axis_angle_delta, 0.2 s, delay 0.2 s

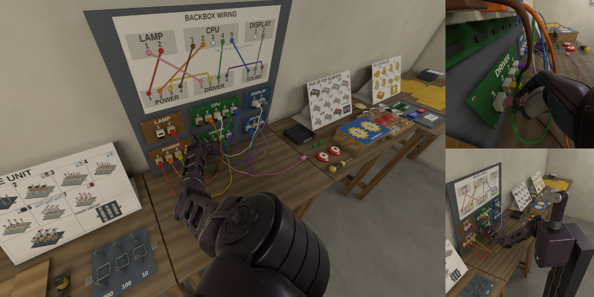R 426 -646 971, 54 -43 -72, -67 -74 -5, 6, tips 8 26 104, 13 52 105, 5 37 52, -8 36 47, -18 35 43. Base. Head -65 43. Camera 85 -78 1577, 31 -66 -68, -90 -43 0

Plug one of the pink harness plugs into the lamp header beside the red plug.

position: 0.4 0.2 -0.1; rotation: -0.14 -0.07 -0.99 4.6; gripper: 0.0; thumb: 0.8 3.2 -1.5; index: 0.6 -3.3 -1.8; middle: 0.0 0.0 0.0; ring: 0.0 0.0 0.0; little: 0.0 0.0 0.0
base: 0.0 0.0 0.0
